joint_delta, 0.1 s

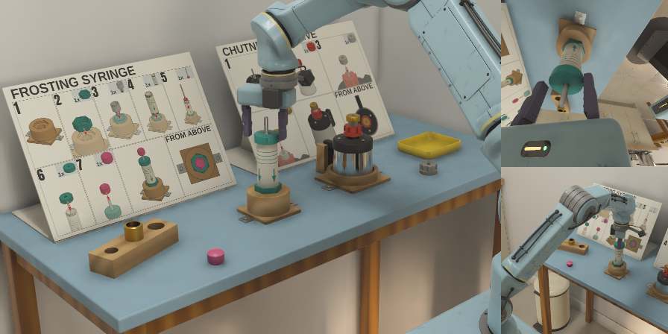R joints 19 48 23 73 -40 74 -132, 678 -71 165, 1 0 -100, -89 -46 0, 59. Torso joints 561. Base. Camera -460 888 644, 74 -58 -34, -62 -78 -3

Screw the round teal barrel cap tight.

R515512527484472515358500 B500500500
